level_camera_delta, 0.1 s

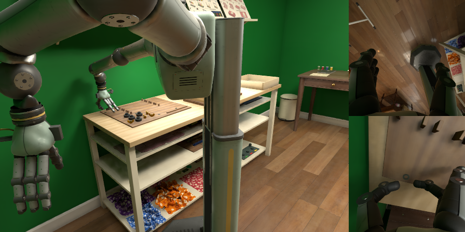R -513 476 1505, -1 100 -1, 89 1 -45, 26, tips 0 -23 129, 23 99 132, 0 21 131, -23 102 129. L -302 300 429, 0 100 0, -15 0 99, 126, tips 0 76 145, 23 -74 147, 0 -74 147, -23 -74 147. Base. Camera 503, -2 34 94, 100 5 0

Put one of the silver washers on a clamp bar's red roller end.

R500506500500500500501t500500500i500504496m500500500r500500500 L500500500500500500500 B500500500
